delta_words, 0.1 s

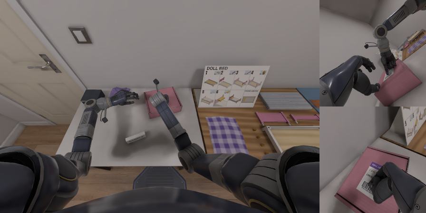R -12 627 484, -48 76 44, 86 32 39, 0, tips 21 44 80, 19 40 122, 6 44 74, -10 40 65, -22 39 60. L -160 562 428, 69 60 40, -63 78 -8, 44, tips 15 -17 124, 23 -76 125, 6 -76 125, -10 -40 66, -22 -39 60. Base. Head 0 56. Camera 1488, 0 83 56, 100 0 0

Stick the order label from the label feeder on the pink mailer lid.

R right 11 down 10 near 1 tipaway 0t500500500i498512504m500499500r500502502l500500500 L down 1 away 1 tipaway 0 open 1t500499500i500501500m500500500r500500500l500500499 B500500500
